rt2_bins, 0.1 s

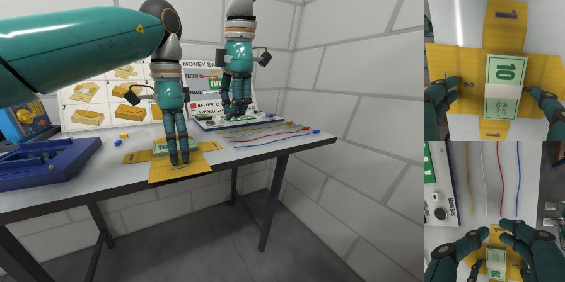R 505 -208 93, 18 -3 -98, -98 -2 -18, 14, tips 0 -16 146, 12 15 146, -12 15 146. L 508 -64 20, 0 -1 -100, 100 -1 0, 106, tips 0 62 146, 12 -60 147, -12 -62 147. Base. Camera 185 -33 171, 85 -33 -41, -36 -93 0

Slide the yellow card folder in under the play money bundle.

0 128 128 128 128 128 128 226 128 128 128 128 128 128 128 128 128 130 128 128 127 128 127 72 128 127 128 128 131 128 128 130 128 128 128 128
